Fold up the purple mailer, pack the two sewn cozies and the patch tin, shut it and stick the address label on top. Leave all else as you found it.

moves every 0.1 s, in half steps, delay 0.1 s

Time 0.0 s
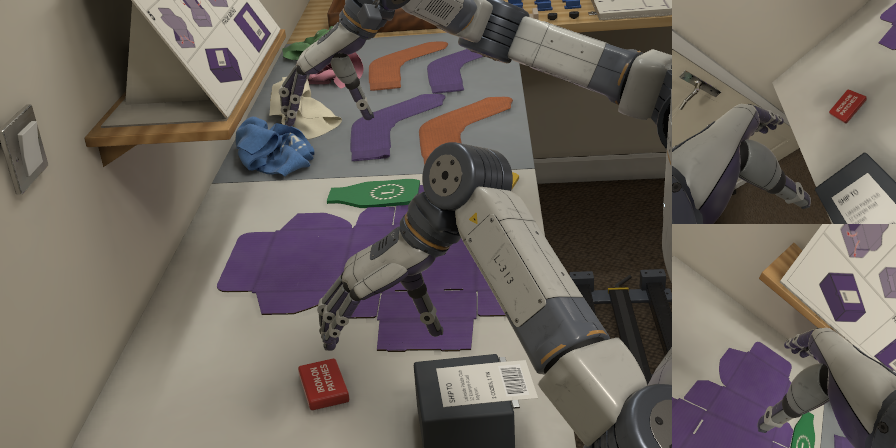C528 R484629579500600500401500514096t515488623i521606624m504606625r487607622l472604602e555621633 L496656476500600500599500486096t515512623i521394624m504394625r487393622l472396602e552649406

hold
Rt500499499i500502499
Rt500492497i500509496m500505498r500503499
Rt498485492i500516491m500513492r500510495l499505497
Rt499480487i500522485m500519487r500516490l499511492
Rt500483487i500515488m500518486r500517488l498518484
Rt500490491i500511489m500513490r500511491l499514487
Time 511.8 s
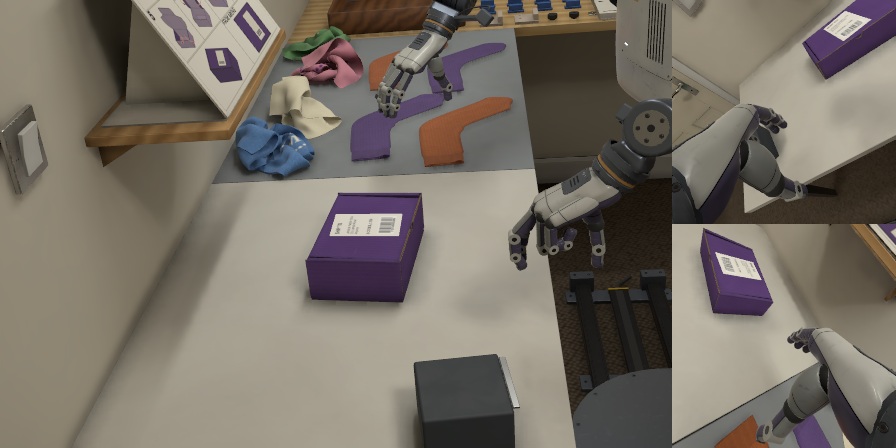C528 R525666671495600497416494447096t515479618i521615619m504615620r487616617l472612597e596605752 L557666520494600501599506486083t515503624i524404626m507404626r490460566l479461560e655609475

hold
hold
hold
R500500500
L503500499
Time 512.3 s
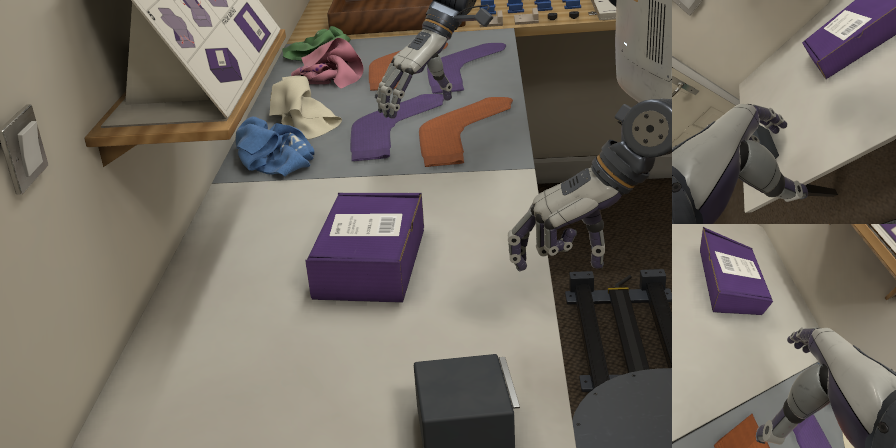C528 R525666671496600497416495447096t515479618i521615619m504615620r487616617l472612597e596605752 L557666520495600501599505486083t515503624i524404626m507404626r490460566l479461560e655609475

hold
hold
hold
hold
hold
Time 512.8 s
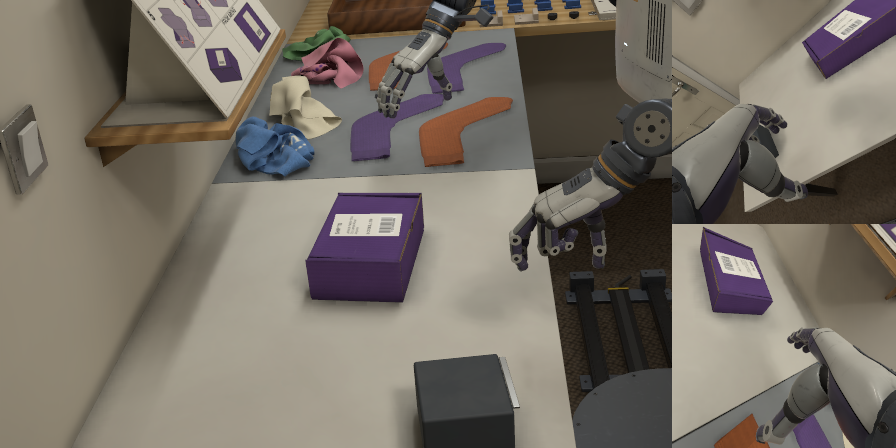C528 R525666671496600497416495447096t515479618i521615619m504615620r487616617l472612597e596605752 L557666520495600501599505486083t515503624i524404626m507404626r490460566l479461560e656609475

hold
hold
hold
hold
hold
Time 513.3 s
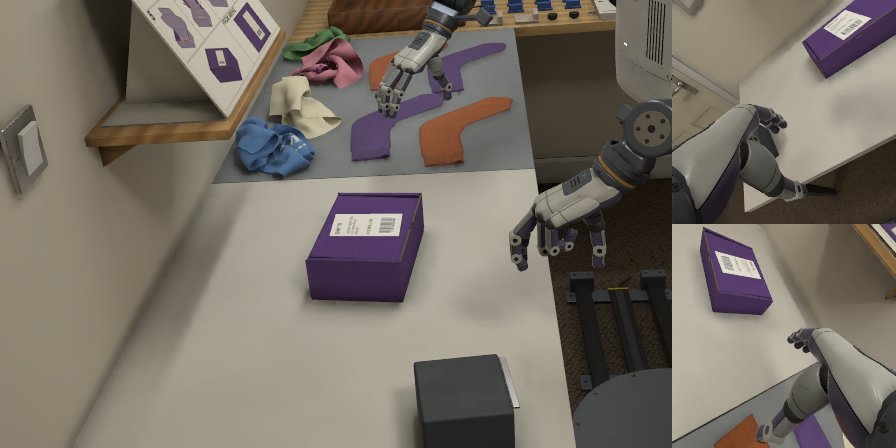C528 R525666671496600497416495447096t515479618i521615619m504615620r487616617l472612597e596605752 L557666520495600501599505486083t515503624i524404626m507404626r490460566l479461560e656609475

done
